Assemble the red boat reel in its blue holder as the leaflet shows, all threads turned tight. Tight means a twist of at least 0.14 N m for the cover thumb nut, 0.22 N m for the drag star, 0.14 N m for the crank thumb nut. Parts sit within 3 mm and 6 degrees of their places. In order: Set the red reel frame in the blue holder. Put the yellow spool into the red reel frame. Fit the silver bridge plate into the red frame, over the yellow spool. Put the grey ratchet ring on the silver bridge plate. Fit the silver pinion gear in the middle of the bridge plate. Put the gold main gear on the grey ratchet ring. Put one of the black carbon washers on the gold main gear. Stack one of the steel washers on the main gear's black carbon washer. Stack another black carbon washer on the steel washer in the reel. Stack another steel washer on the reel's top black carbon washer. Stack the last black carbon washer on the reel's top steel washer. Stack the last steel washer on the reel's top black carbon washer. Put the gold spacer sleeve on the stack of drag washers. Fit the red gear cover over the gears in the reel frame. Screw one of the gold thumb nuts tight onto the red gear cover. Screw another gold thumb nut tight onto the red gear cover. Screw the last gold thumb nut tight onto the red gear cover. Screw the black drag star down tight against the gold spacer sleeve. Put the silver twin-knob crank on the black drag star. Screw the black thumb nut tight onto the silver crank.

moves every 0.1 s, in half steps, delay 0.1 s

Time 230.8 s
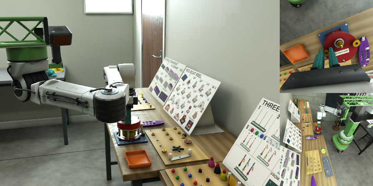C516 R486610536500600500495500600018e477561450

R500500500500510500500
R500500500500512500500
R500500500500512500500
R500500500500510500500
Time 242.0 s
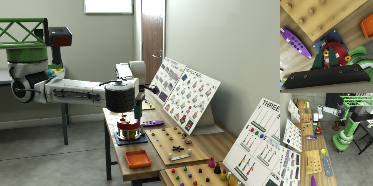C516 R498610550500600500458500409018e484558465

R500500500500620500500
R500500500500618500500
R500500500500618500500
R500500500500618500500e500498500
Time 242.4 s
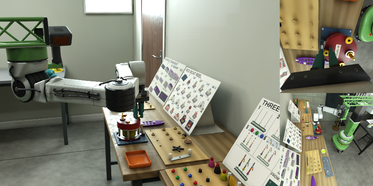C516 R498610550500600500404500471018e484558465

R500500500500620500500
R500500500500620500500e500492497
R500500500500618500500
R500500500500618500500
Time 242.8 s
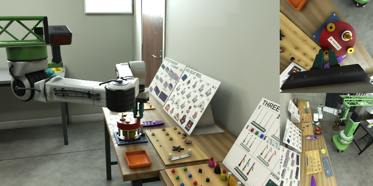C516 R498610550500600500415500553018e484557465

R500500500500618500500e500498500
R499500499500618500500
R499500499500618500500e498496493
R499500499500620500500
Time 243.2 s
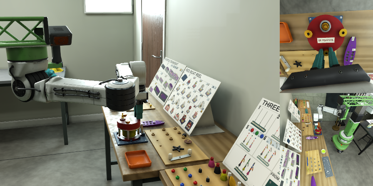C516 R498610550500600500484500599018e484557465

R499500499500620500500e500496500
R499500499500618500500
R499500499500618500500
R499500499500612500500e500494497
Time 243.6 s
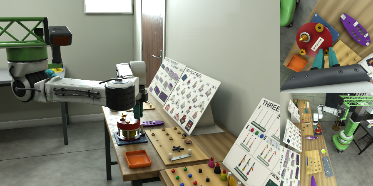C516 R498610550500600500555500583018e484556465

R500500500500572500500
R500500500500528500500
hold
hold
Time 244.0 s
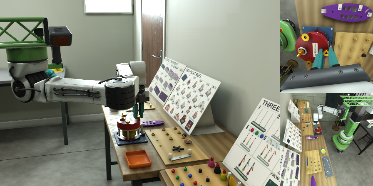C516 R498610550500600500590500544018e484556465

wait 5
R499502499500500500510
R499502499500498500500
R499502499500494500500
R499502499500484500500
R500500500500446500500
